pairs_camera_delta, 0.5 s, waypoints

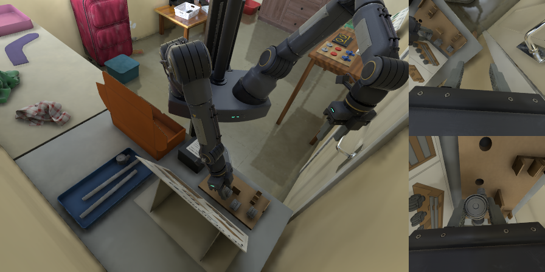R 86 223 889, 28 77 58, 48 -63 61, 38. L 377 1 679, -14 64 76, 99 2 16, 46. Base. Camera 868, 13 -64 -76

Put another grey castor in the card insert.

R: position x=-3 y=+4 z=+3 rotation rx=-0.1 ry=+0.1 rz=+0.3 grip=-9 | L: position x=+0 y=+0 z=+0 rotation rx=+0.0 ry=+0.0 rz=+0.0 | base forward=+0 left=+0 turn_left=+0.0
